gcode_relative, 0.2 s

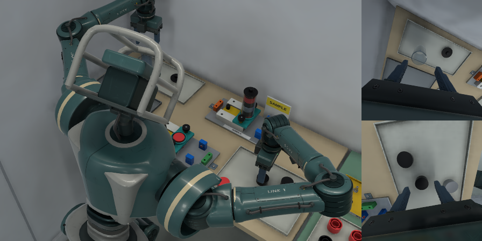R 412 -192 62, -1 -1 -100, -96 -26 1, 63. L 499 468 165, -1 1 -100, 35 -94 -1, 70. Base. Camera -390 -606 1192, 49 49 -72, 71 -70 1

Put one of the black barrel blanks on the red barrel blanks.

T2 G91 G1 X2.7 Y10.0 Z-7.0 A0.0 B0.0 C3.0 S69.7
